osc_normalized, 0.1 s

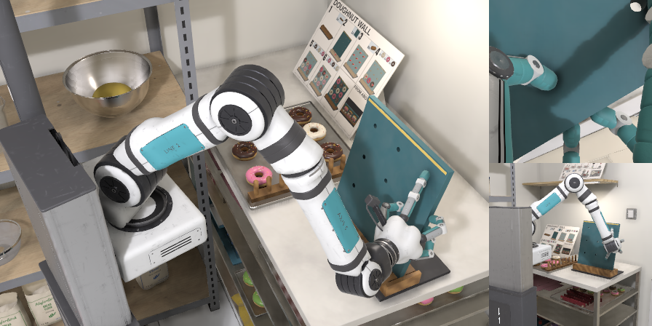R 560 -353 216, 96 23 -15, 21 -97 -14, 42, tips 0 -33 136, 99 -35 139, 17 21 133, -15 22 132, -104 -35 137. Base. Camera -220 -873 1146, 40 63 -66, 83 -56 -3

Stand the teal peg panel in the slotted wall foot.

[-0.004, 0.001, -0.010, 0.000, 0.000, 0.000, 0.65, 0.000, 0.000, 0.000, 0.000, 0.000, 0.000, 0.000, 0.000, 0.000, 0.000, 0.000, 0.000, 0.000, 0.000, 0.000, 0.000, 0.000, 0.000]
